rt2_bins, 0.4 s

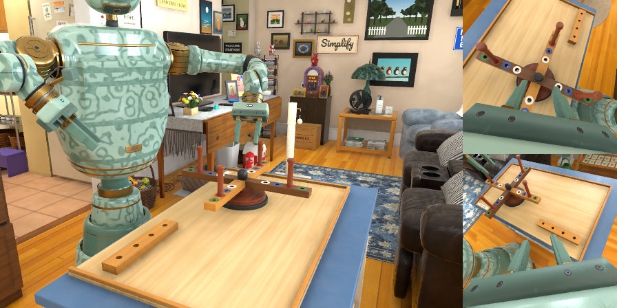R 397 -241 1033, 34 58 -74, 87 -50 0, 42. L 448 219 970, 29 -50 -82, -87 -50 0, 50. Base. Camera 1180 -584 1230, -68 68 -27, 71 71 1

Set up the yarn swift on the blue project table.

0 128 128 128 128 128 128 158 118 144 164 128 128 128 140 128 128 128
